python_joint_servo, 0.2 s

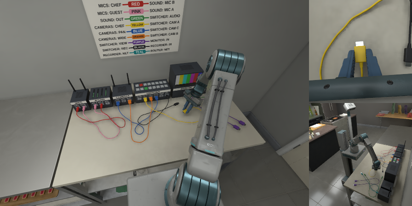R joints 32 50 4 91 13 59 -150, 518 -184 41, -17 38 -91, 92 40 0, 20. Torso joints 587. Base. Camera 1 134 737, 66 -13 -74, -20 -98 0
arm.servo_j([0.551, 0.874, 0.078, 1.590, 0.233, 1.037, -2.624])
arm.gripper.move(0.020)
torso.move(0.587)
base.move(0.000, 0.000, 0.000)

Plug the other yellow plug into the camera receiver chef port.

arm.servo_j([0.553, 0.839, 0.081, 1.590, 0.228, 1.073, -2.612])
arm.gripper.move(0.000)
